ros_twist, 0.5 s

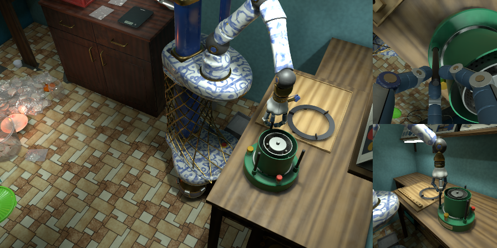R 485 -50 203, 0 -1 -100, 69 -72 1, 12, tips 0 -13 146, 13 7 146, -13 7 146. Base. Camera 1014 -939 1340, -51 40 -76, 62 78 0

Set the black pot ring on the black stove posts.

twist: {linear: {x: 0.017, y: 0.031, z: 0.061}, angular: {x: -0.01, y: -0.01, z: 0.02}}
gripper: {position: 0.029}
thumb: {thumb_x: 0.000, thumb_y: -0.023, thumb_z: 0.002}
index: {index_x: 0.016, index_y: 0.009, index_z: 0.002}
middle: {middle_x: -0.017, middle_y: 0.009, middle_z: 0.002}
cmd_vel: {linear: {x: 0.000, y: 0.000}, angular: {z: 0.000}}
